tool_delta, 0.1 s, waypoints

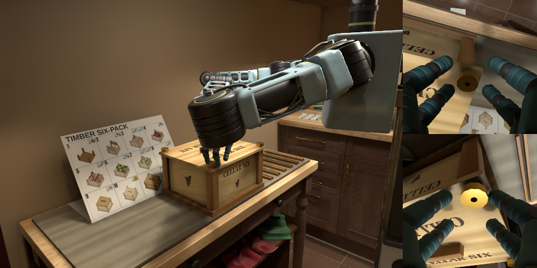R 43 330 1199, 9 95 -29, 93 2 37, 36, tips 19 -26 131, 19 27 131, -19 27 131, -19 -27 131. L 37 319 852, -7 100 4, -49 0 -87, 35, tips 19 26 131, 19 -25 131, -19 -26 133, -19 22 132. Base. Camera 533, -1 27 96, 100 3 0

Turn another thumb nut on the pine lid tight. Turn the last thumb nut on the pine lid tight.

R503513502483520431501t500500500i500499500m500499500r500501500 L490498499500499498500t500500500i500500500m500498499r500503499 B500500500
